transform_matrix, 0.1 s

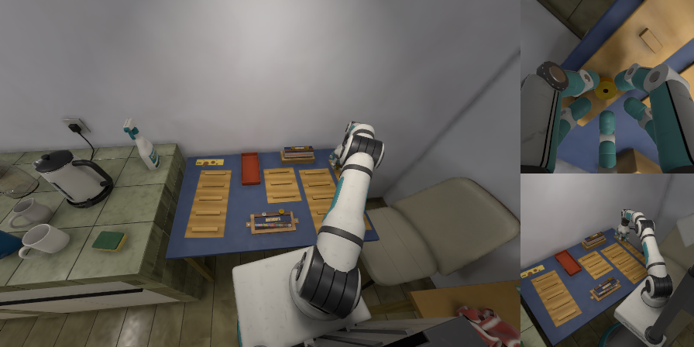R 612 -456 38, 0 0 -100, 33 94 0, 36, tips 0 -26 147, 24 -8 146, 15 21 146, -15 21 146, -25 -8 147. Base. Camera 17 165 844, 62 -16 -77, -24 -97 0
matrix: -0.943 0.331 -0.005 0.612 0.331 0.944 0.001 -0.456 0.005 -0.001 -1.000 0.038; gripper: 0.036; thumb: 0.000 -0.026 0.147; index: 0.024 -0.008 0.146; middle: 0.015 0.021 0.146; ring: -0.015 0.021 0.146; little: -0.025 -0.008 0.147
base: 0.000 0.000 0.000

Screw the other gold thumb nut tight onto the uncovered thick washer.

matrix: -0.943 0.331 0.002 0.612 0.331 0.943 0.000 -0.456 -0.002 0.001 -1.000 0.025; index: 0.024 -0.007 0.146; middle: 0.016 0.021 0.146
